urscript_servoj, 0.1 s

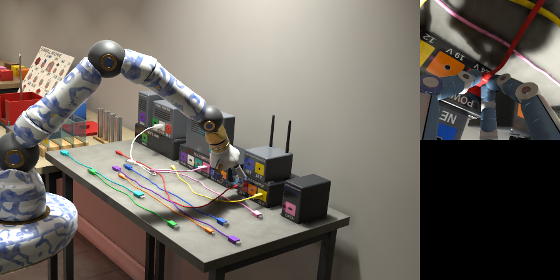R joints 26 36 4 90 23 30 -138, 651 -188 44, 49 5 -87, -12 99 -1, 3, tips 0 -20 145, 2 2 145, -7 1 147. Torso joints 413. Base. Camera -424 -1420 653, 59 75 -28, 80 -60 6
servoj([0.4551, 0.6294, 0.0716, 1.5711, 0.4071, 0.5270, -2.4142])
rq_move(249)
set_thumb([0.000, -0.020, 0.145])
set_index([0.002, 0.002, 0.145])
set_middle([-0.007, 0.001, 0.147])
set_torso([0.413])
set_base([0.000, 0.000, 0.0000])

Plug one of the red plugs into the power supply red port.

servoj([0.4640, 0.6216, 0.0796, 1.5865, 0.4120, 0.5175, -2.4242])
rq_move(162)
set_thumb([0.000, 0.015, 0.120])
set_index([-0.038, -0.021, 0.093])
set_middle([0.038, -0.022, 0.092])
set_base([0.000, 0.000, -0.0001])
